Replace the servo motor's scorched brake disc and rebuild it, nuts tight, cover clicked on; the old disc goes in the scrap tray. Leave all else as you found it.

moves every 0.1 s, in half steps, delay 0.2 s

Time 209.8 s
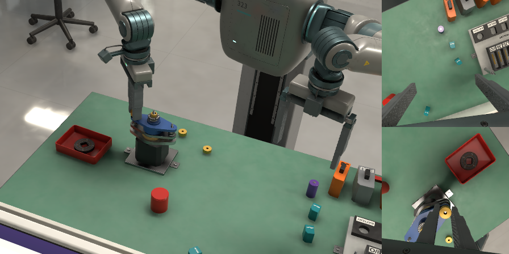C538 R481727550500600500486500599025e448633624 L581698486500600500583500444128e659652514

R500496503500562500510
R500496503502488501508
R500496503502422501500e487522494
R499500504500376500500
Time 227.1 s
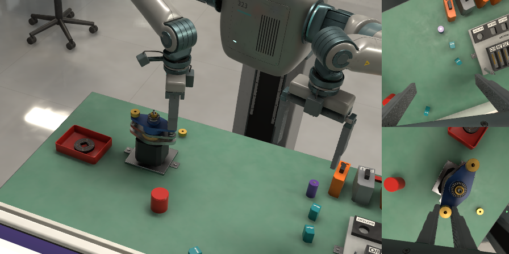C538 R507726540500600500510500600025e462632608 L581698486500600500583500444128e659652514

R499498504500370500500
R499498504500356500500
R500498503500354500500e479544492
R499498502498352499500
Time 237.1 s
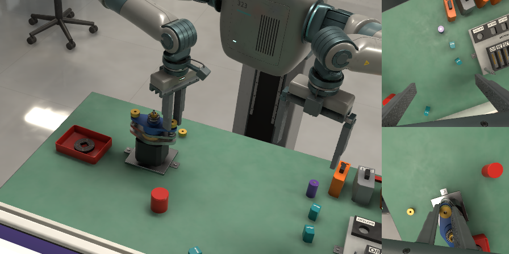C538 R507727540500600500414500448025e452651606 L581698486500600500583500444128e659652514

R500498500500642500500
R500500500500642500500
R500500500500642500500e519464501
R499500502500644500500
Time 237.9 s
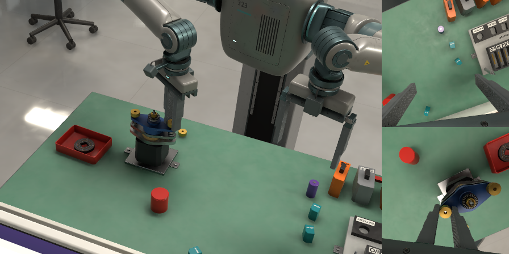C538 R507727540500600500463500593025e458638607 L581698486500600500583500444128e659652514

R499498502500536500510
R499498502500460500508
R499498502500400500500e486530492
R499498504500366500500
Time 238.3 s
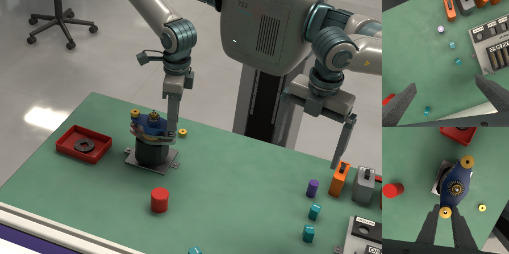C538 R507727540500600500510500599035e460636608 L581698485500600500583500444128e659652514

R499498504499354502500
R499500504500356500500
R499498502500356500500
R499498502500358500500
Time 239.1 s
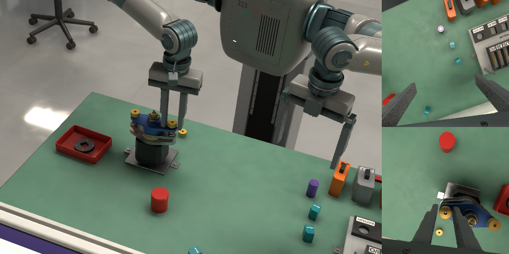C538 R507727540500600500400500503033e453649606 L581698485500600500583500444128e659651514

R499498502500360500500e496530492
R500500500500360500500
R500500503500360500500
R500498503500358500500
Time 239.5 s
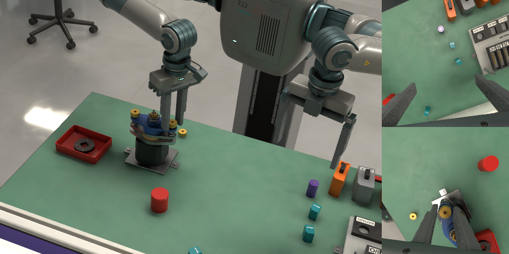C538 R507727540500600500432500427033e452654605 L581698486500600500583500444128e659652514

R499498504500358500500
R500498503500360500500e497526493
R498500503500360500500
R500498503500360500500
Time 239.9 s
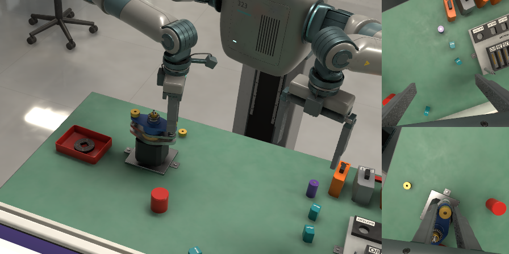C538 R507727540500600500511500401033e450660604 L581698486500600500583500444128e659652514

R500498503500358500500
R500498503500358500500e499524494
R499498502500358500500
R500498503500360500500
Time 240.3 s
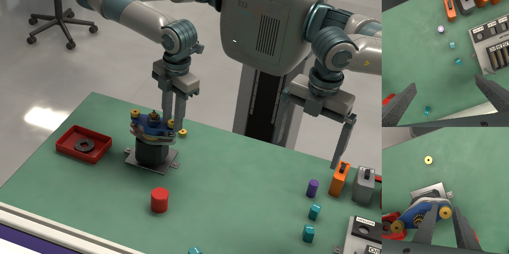C538 R507727540500600500582500443033e450664604 L581698486500600500583500444128e659651514

R500500503500360500500e501518496
R499498504500370500500
R498498503500412500500
R499498502500456500500
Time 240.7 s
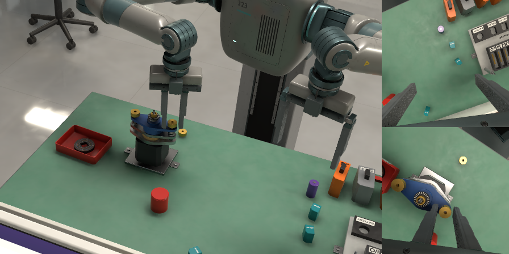C538 R507727540500600500597500524033e450667603 L581698485500600500583500444128e659652514

hold
hold
hold
R499498504500548500467
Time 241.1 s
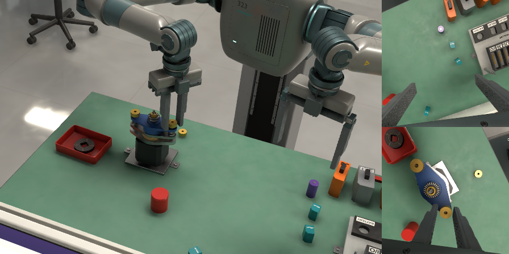C538 R507727540500600500586500551033e450667603 L581698486500600500583500444128e659652514

R499496504500596500500
R499496504500630500500
R500496503499638502500e504478501
R500496503499640502500
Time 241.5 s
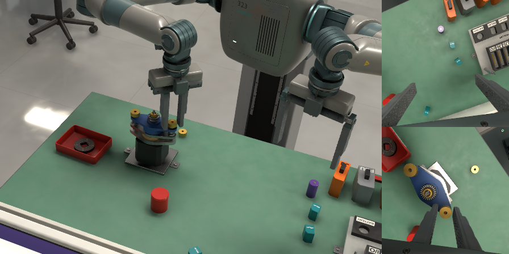C538 R507727540500600501598500519033e450666603 L581698485500600500583500444128e659652514

R500496503500640500500
R500496503500642500500
R500498503500642500500e503480502
R500498503499642502500
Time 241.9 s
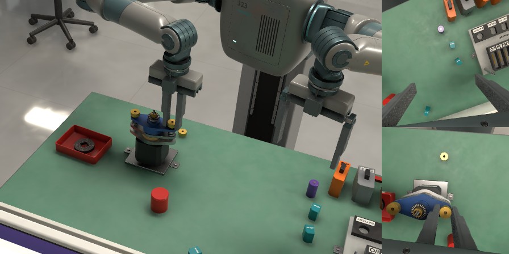C538 R507727540500600500579500439025e450662604 L581698485500600500583500444128e659652514

R500498503500640500500
R500498503500640500500e509472501
R500498503500640500500
R500498503500642500500
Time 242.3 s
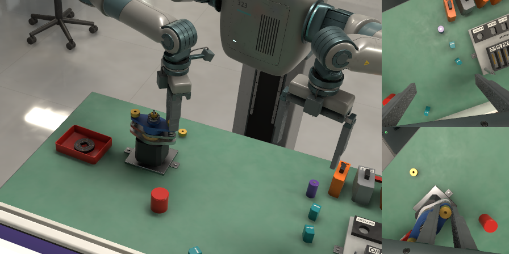C538 R507727540500600500506500400025e451658605 L581698486500600500583500444128e659652514

R500498503500642500500
R500498503500640500500
R500498503500640500500
R500498503500640500500e513468502
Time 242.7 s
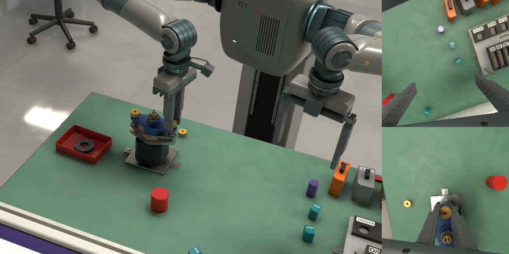C538 R507727540500600500429500430025e452653605 L581698486500600500583500444128e659652514

R499498502500642500500
R499498502500642500500
R499498502500642500500
R499498502500642500500
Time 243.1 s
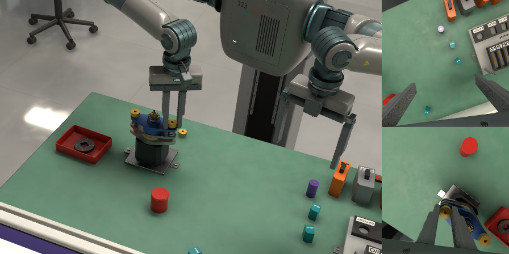C538 R507727540500600500400500508025e454647606 L581698486500600500583500444128e659652514

R499498502500642500500e522462500
R500498503500644500500
R500498503500646500500
R499498502502640501500
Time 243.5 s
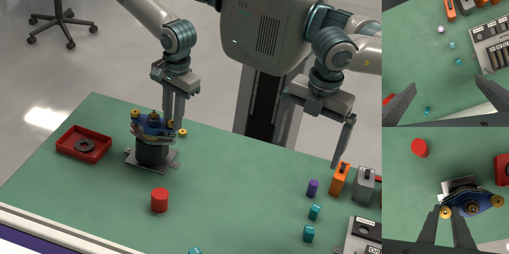C538 R507727540501600500441500581025e457640607 L581698486500600500583500444128e659652514

R499498502502600501500
R499498502502544501510
R499498502500466500508
R500498503500404500500
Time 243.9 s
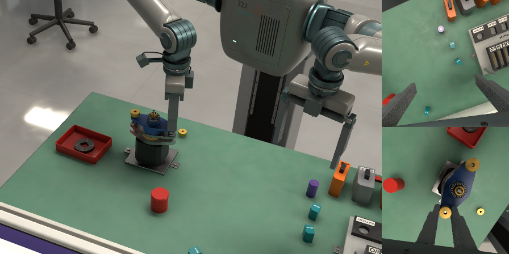C538 R507727540500600500511500599025e460635608 L581698486500600500583500444128e659652514

R499498504500368500500
R499498504500356500500e481542492
R499498504500356500500
R500498503500356500500
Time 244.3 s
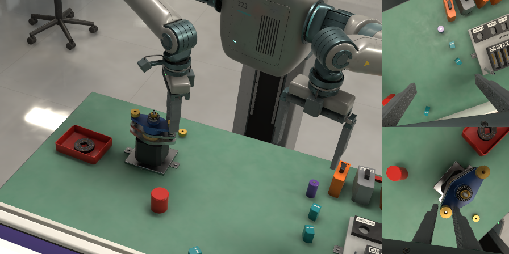C538 R507727540500600500458500591033e457641607 L581698485500600500583500444128e659652514

R499498502498358499500
R499498502498358499500
R498498503500360500500e487536494
R499500504500360500500
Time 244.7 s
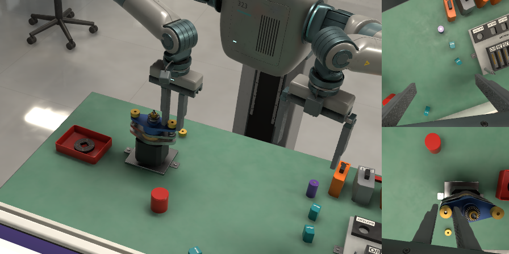C538 R507727540500600500404500526033e454648606 L581698485500600500583500444128e659652514

R500498503500360500500
R500500503500360500500e493534493
R499498502500358500500
R499498502500358500500
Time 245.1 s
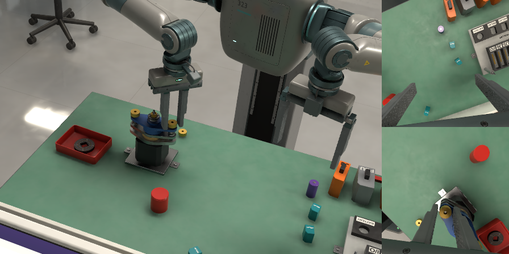C538 R507727540500600500417500445033e452653605 L581698486500600500583500444128e659652514

R500498503500358500500e493530495
R500498503500360500500
R500498503500360500500
R499500504500360500500e496526495
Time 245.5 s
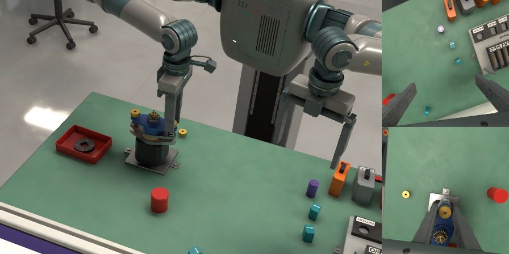C538 R507727540500600500488500401033e451658604 L581698485500600500583500444128e659652514

R500500503500360500500
R499498504500360500500
R499498502500358500500
R499498502500358500500e502518494
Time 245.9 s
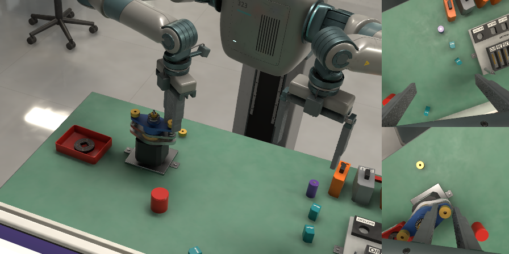C538 R507727540500600500566500425033e450663604 L581698486500600500583500444128e659651514

R499500502500358500500
R500498503500360500500
R499498504500368500500
R499498504500408500500
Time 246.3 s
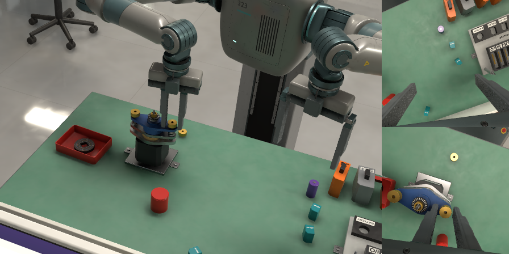C538 R507727540500600500600500502033e450666603 L581698485500600500583500444128e659652514

R500498503500460500468
R500498503500532500500
R499498502500590500500
R499498502500626500500e504480501
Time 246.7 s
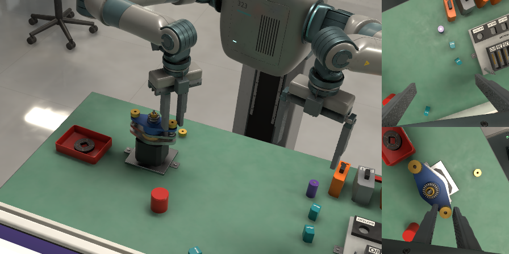C538 R507727540500600500588500548024e450668603 L581698486500600500583500444128e659652514

R500498503500638500500
R500498503500640500500
R500498503500640500500
R500498503500640500500
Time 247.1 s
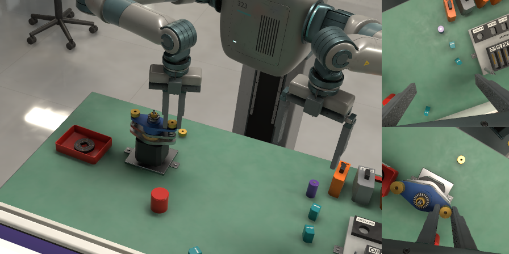C538 R507727540500600500597500477024e450664604 L581698486500600500583500444128e659652514

R500498503500642500500
R500498503500642500500e507474500
R500498503500642500500
R500498503500640500500
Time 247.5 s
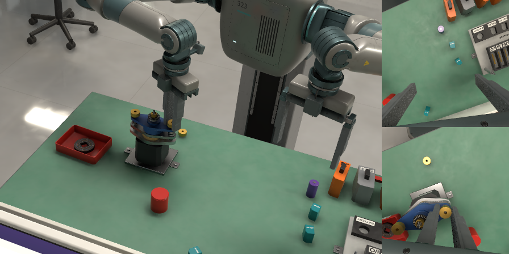C538 R507727540500600500547500412024e450661604 L581698486500600500583500444128e659652514

R500498503500640500500
R500498503500640500500
R500498503500642500500e510474500
R500498503500642500500
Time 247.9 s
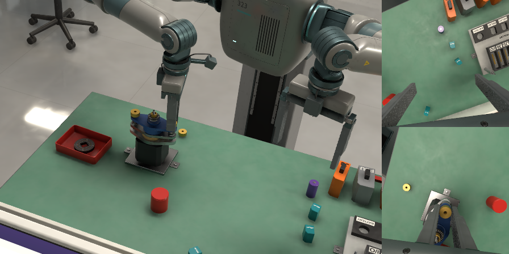C538 R507727540500600500464500407024e451656605 L581698486500600500583500444128e659652514

R500498503501642498500
R500498503501640498500e512472501
R500498503501640498500
R499498502500640500500
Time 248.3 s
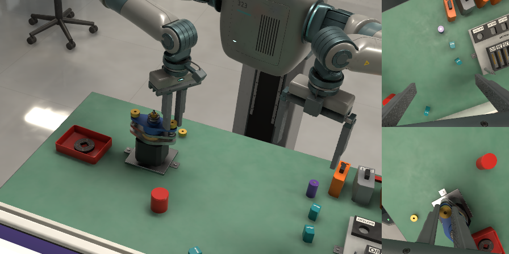C538 R507727540500600500406500466024e452651606 L581698486500600500583500444128e659652514

R499498502500642500500
R499498502500640500500e516468501
R499498502500628500500
R499498502500610500500
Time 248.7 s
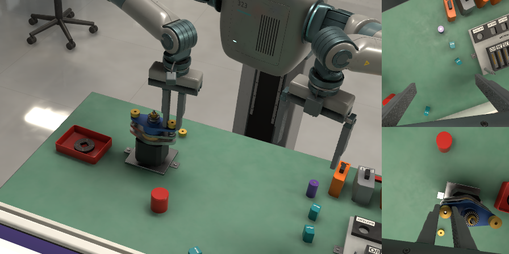C538 R507727540500600500413500548024e455645606 L581698486500600500583500444128e659652514

R500498503500592500500
R500498503500576500500
R500498503500550500500
hold
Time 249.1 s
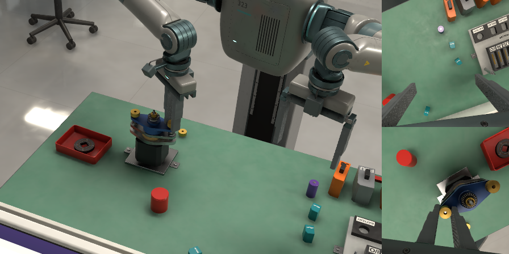C538 R507727540500600500459500591025e457640607 L581698486500600500583500444128e659652514

R499498502500510500500
hold
hold
R499498502500502500517
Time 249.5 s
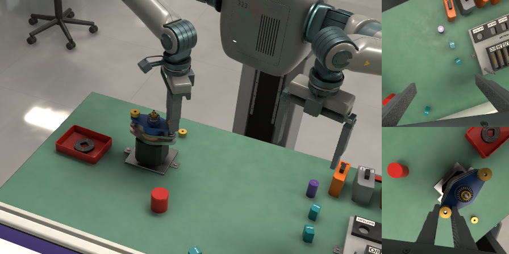C538 R507727540500600500473500596025e457640607 L581698486500600500583500444128e659652514

hold
hold
hold
R499496504
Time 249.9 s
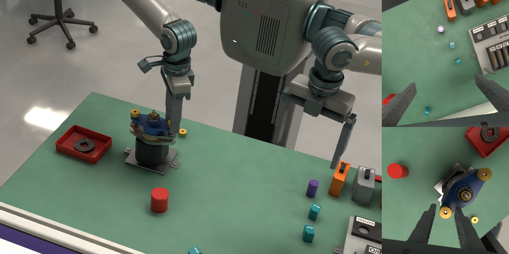C538 R507727540500600500474500597042e457640607 L581698485500600500583500444128e659652514

R499484504
R501468506500496500500
R502442514500480500500
R507424529500458500500e497468525
